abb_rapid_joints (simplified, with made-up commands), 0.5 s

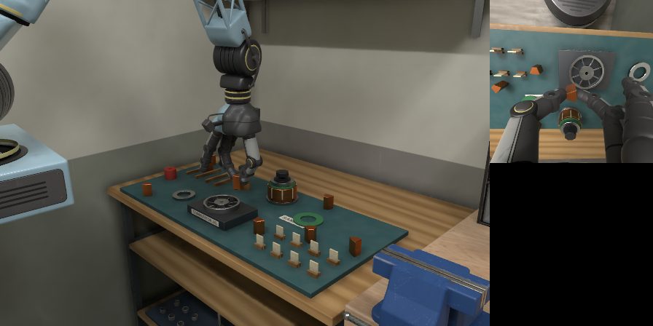R joints 24 32 23 124 -21 28 -78, 589 -25 132, 0 4 -100, -5 100 4, 15, tips 0 -20 175, 30 98 175, 0 18 178, -30 98 175. Torso joints 588. Camera -25 -826 497, 59 74 -32, 78 -63 -3
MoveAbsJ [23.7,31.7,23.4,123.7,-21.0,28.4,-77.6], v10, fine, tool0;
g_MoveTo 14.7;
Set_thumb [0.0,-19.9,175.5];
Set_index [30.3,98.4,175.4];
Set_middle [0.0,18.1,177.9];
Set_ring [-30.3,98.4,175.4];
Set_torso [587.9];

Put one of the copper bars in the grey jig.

MoveAbsJ [16.0,30.6,23.0,128.1,-21.1,25.1,-70.1], v200, fine, tool0;
g_MoveTo 0.4;
Set_thumb [0.0,-11.0,172.2];
Set_index [30.3,98.3,175.5];
Set_middle [0.0,4.1,172.3];
Set_ring [-30.3,98.3,175.5];
